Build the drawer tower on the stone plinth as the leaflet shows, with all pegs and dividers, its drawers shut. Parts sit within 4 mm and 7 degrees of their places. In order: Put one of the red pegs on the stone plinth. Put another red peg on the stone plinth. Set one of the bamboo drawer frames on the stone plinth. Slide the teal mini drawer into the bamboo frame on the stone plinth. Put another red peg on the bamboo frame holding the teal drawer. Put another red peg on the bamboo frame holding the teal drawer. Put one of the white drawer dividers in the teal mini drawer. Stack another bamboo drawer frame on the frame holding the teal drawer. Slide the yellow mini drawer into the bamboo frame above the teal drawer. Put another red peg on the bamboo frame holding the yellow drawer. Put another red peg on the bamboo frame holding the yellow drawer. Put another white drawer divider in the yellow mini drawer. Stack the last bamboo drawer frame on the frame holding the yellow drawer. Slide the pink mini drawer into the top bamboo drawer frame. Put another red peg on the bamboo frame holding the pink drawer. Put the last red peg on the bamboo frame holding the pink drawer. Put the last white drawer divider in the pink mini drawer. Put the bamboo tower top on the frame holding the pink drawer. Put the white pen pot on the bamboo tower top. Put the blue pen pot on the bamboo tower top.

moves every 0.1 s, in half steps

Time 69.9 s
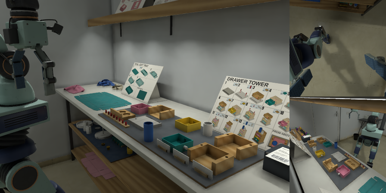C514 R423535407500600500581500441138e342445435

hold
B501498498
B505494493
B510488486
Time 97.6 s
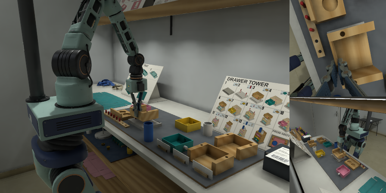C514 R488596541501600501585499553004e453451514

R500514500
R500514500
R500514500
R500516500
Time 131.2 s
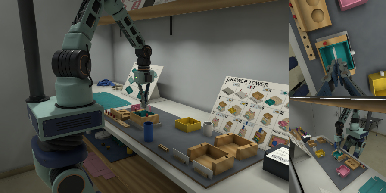C514 R498587551500600500585500553002e452451514

R494530501500498502500
R496530500
R500520500
R500516500
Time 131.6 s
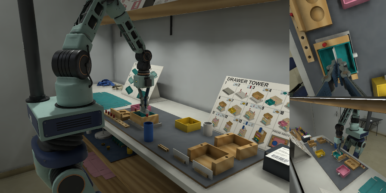C514 R497593551499600500584501554002e454454517

R500518500
R500522500
R500526500
R500528500
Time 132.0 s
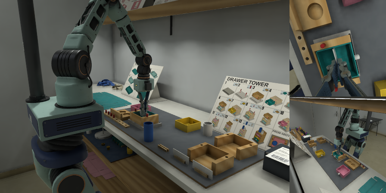C514 R497598551499600500584501554002e457457519

R500526500
R500516500
hold
hold
hold
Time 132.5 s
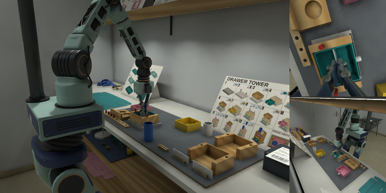C514 R497601551499600500584501554002e458459521

R500500500500500500511
hold
hold
hold
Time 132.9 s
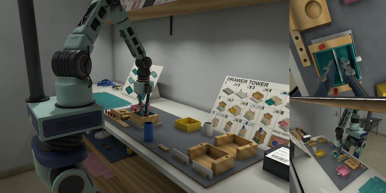C514 R497601551499600500584501554017e458459521

hold
hold
hold
R500480500
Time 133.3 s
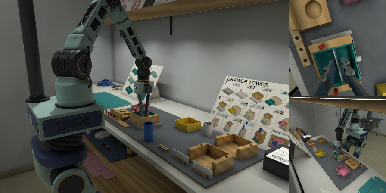C514 R497601551499600500584501554017e458459521

R502458498500502500509
R507440487500512500500e477468472
R517436474500524500500e476466466
R533446452500544500500e489472467
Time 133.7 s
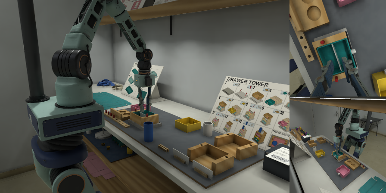C514 R499589548500600500589500546026e454452515

R547468433500562502500e502482476
R555486424500570502500
R554498422498572500500
R556502420498574500500
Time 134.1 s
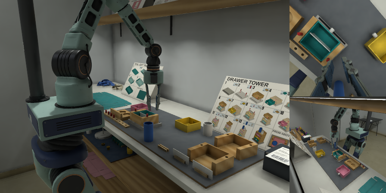C514 R510585533499600501600501497026e456450510

R556504420498574500500
R554504422498572500500
R554504422500572498500e529516505
R556504422500572498500
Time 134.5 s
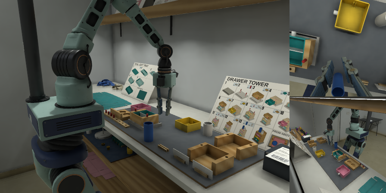C514 R521586518499600500587501450026e463452510

R556504422498574500500
R557504424498572500500
R554504422500572498500
R554504422500572498500
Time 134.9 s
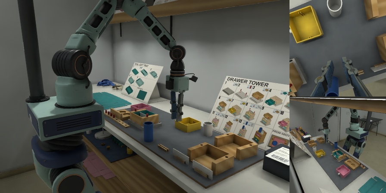C514 R535587498500600500540500408026e472457510

R554504422500572500500e549536505
R556504422500574500500
R554504422500572498500
R554504422498572498500
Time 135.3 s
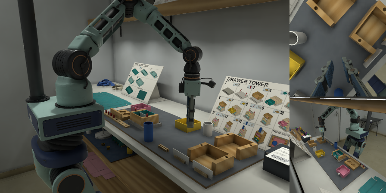C514 R548588481500600501485500401026e484465510

R556504420498574500500
R556506422500572500500e557548484
R555508424500570498500e556550480
R547514431500564498500e552548477
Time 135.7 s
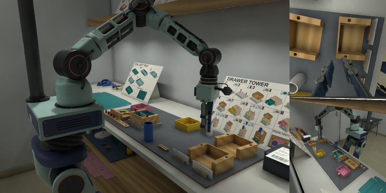C514 R560589464499600500434500425026e497476506

R538520444500552498500
R525524465500534498500
R511524485500514498500
R504516498
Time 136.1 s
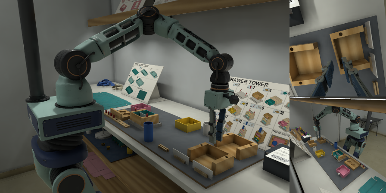C514 R566594456499600500417500445026e504483502

hold
hold
hold
hold
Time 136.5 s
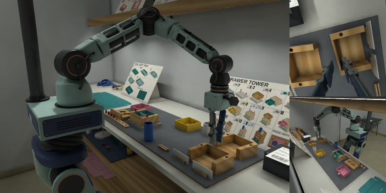C514 R566595456500600500417500445026e504483502

R500514500500502500500
R500530500
R502548500
R502554498
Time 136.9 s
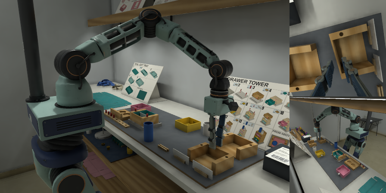C514 R566601456500600500416500445026e506486501

R500546498
R500532500
R500514502
R500504500
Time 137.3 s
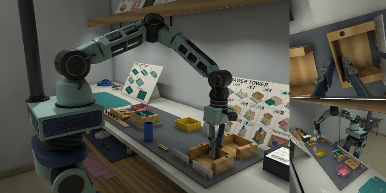C514 R566608456500600500416500445026e508490501

hold
hold
R500500500500500500474
hold
hold
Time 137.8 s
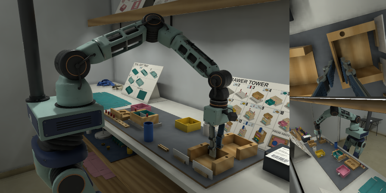C514 R566608456500600500416500446014e508490501

hold
hold
hold
hold
hold
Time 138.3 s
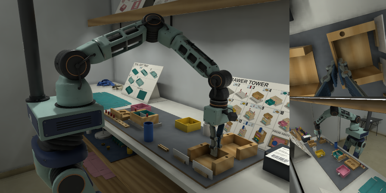C514 R566608456500600500416500446004e508490501

R500480500e493494507
R498456500500498500500e485480510
R493426509500492500500
R484408518498484500500
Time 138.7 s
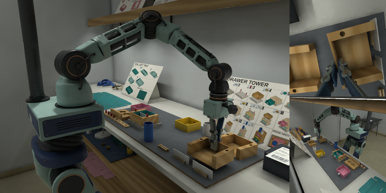C514 R566599456501600500418501443004e505485502

R469410533498468502500
R457422547500452502500
R448446560500440502500e434438523
R440466566500432502500e432446523
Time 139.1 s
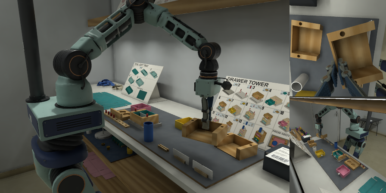C514 R559583464501600500436501423004e491469506

R437480573498428502500
R435488573498428502500
R435490573500428502500
R437490573500428502500
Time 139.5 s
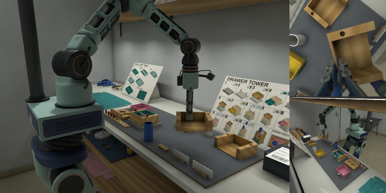C514 R543579482501600500493500400004e476458508

R437490573500428502500e439462498
R435490573500428502500
R435490573498426502500
R435490573498428502500
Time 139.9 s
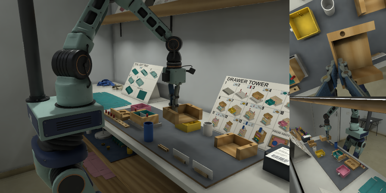C514 R528577498500600500548500412004e462449506

R437490573500428502500
R435490573500426500500
R435490573500428500500e456480484
R435490573500428502500e461484488
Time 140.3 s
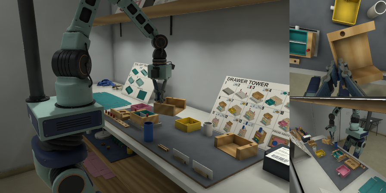C514 R514575514501600500587499451004e452443502

R435490573500428502500e466488485
R435490573500426500500e470488485
R435490575502426500500e475490489
R437494573502428500500
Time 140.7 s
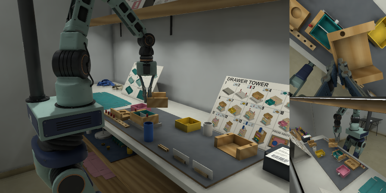C514 R499573530500600500600500505004e445441499

R439502569500432500500
R442510566500436500500
R459526548500454502500
R477536527502474502500
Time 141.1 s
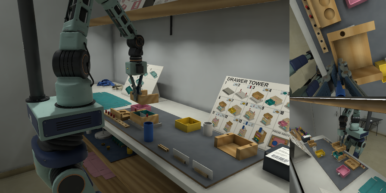C514 R488576543500600499587500549004e442442502

R493530509502490500500
R498518502
R500508500
hold
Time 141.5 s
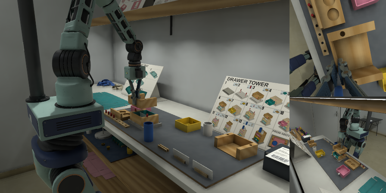C514 R487581544500600500585500553004e444444506

hold
hold
R503508494
R509518487
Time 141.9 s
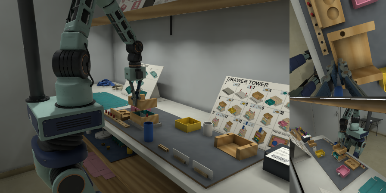C514 R487582543500600500585500553004e444444506

R511520487
R509518489
R505516491
R502516496502498500500
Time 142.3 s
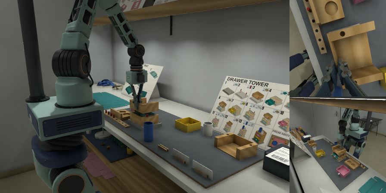C514 R489586541500600500585500553004e447446508

R500516498
R500514500
R502514502
R502516502
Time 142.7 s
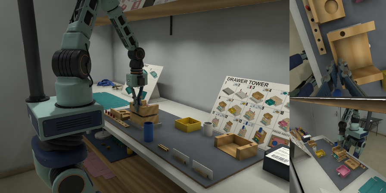C514 R489590541500600500584500554004e449447509

R500514500
R500512500e497508512
Re497506510
R500502500
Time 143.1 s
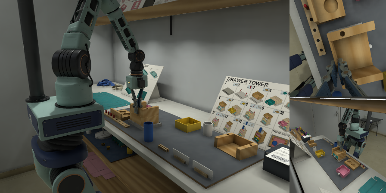C514 R489592541500600501584500554004e449449512

hold
hold
R500502500500500500513
hold
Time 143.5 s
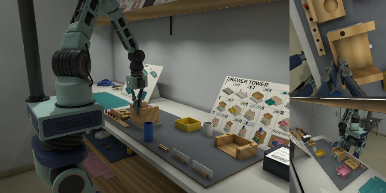C514 R489592541500600501584500554011e449449512

hold
hold
hold
hold
R500482500
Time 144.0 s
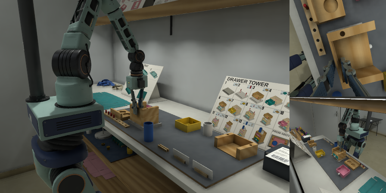C514 R489592541500600501584500554019e449449512

R500462500498500500503
R502444500498498500500
R510438499500494500500
R534448501500478500500
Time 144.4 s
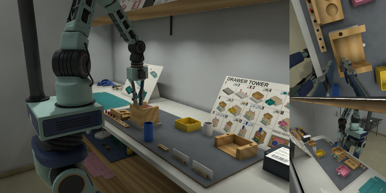C514 R491579541500600501582499557022e446444505

R559462504498460500500
R579482508498446500500
R591496507500438500500
R593506507500438500500
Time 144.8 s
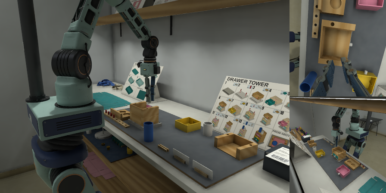C514 R508576543500600500551500586022e454445504

R593510507500436498500e560532518
R591512509500436498500e560534516
R593512509500436500500e565536509
R595512506500434500500e569540503
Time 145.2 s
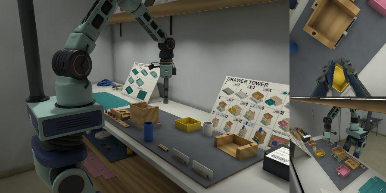C514 R529579545499600499504501600022e469453508

R593516509500434498500
R589524509502438498500e577544486
R587534507502442498500e590552473
R573550503500452500500e585556469
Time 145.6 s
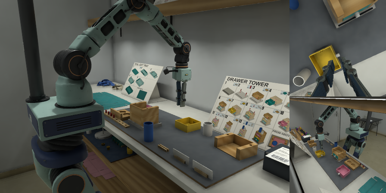C514 R548585547499600499460500592022e486464506

R553564505502464498500e576558472
R529558505502480498500e550542479
R508540503502492498500e529526485
R500520502
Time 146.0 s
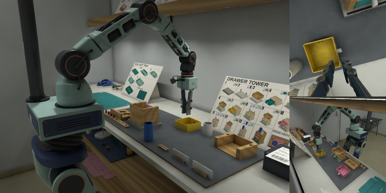C514 R554595547499600499448500585022e499474501

hold
R500500500
hold
hold
hold
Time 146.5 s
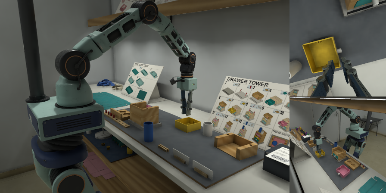C514 R553596547500600500448500585022e499475501

R498512500500502500500e508506495
R496526500500504500500e515514490
R496540500e521524492
R498546500e521528494
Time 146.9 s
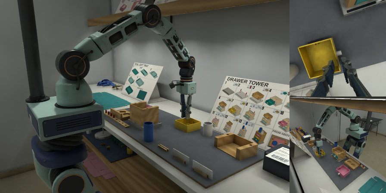C514 R553603547500600500449500586022e502478499

R500538500e517524494
R500526500e514518495
R500514500
hold
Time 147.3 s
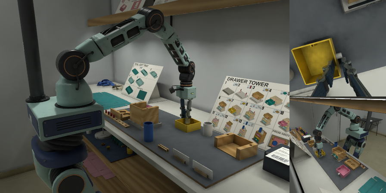C514 R553608547500600500449500586022e505482499

hold
hold
R500500500500500500478
hold
hold
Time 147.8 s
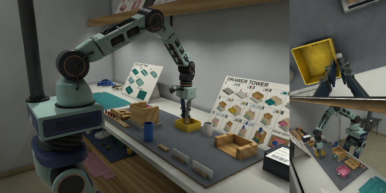C514 R553608547500600500449500586006e505482499

hold
hold
hold
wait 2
R500482502
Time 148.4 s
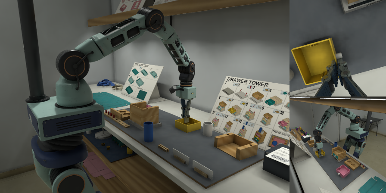C514 R553608547500600500449500586002e505482499

R500462504500504500500
R501438512500512500500
R503426526500522500500
R505424546500540500500
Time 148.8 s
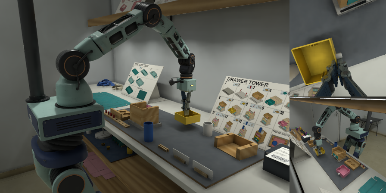C514 R553595550500600501458500591002e501476498

R502438558500558500500
R496452563500570500500
R486466558500576500500
R473476547500580500500
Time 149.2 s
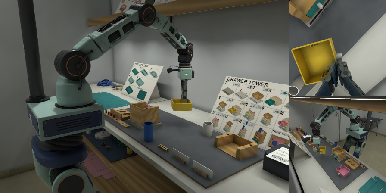C514 R553585562500600500500500600002e496476507

R461480534500582500500
R448482519500582500500
R438486506500580500500
R435494497500572500500
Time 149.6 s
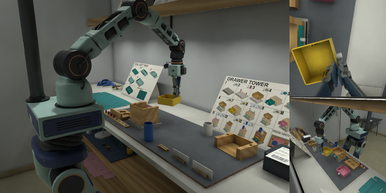C514 R541581568500600500564500577002e487470511

R441500490500558500500
R461512490500536500500
R481520492498518502500
R494520499
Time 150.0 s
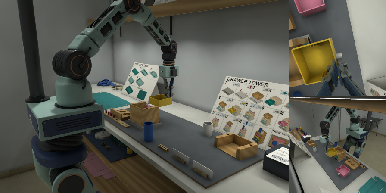C514 R532583566500600500584500554002e481465512

R498514500500502502500
R498506500e495500507
R500502498e494498505
Re498500500
